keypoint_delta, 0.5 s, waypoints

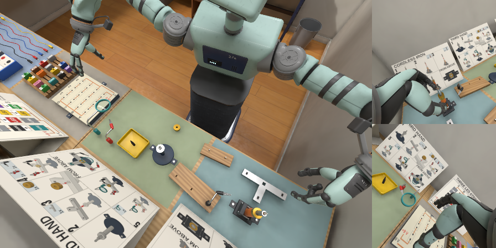R -353 455 466, 0 100 0, -59 0 -80, 81, tips 13 -10 103, 18 89 104, 3 90 105. L 255 416 49, -37 90 23, 54 0 84, 25, tips 13 -14 104, 12 -65 105, 5 -36 62. Base. Camera 694, -1 90 44, 100 2 0

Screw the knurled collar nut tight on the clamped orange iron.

R499500500501501499502501498 L502498504500499502500499502t500500500i500500500m500500500 B500500500
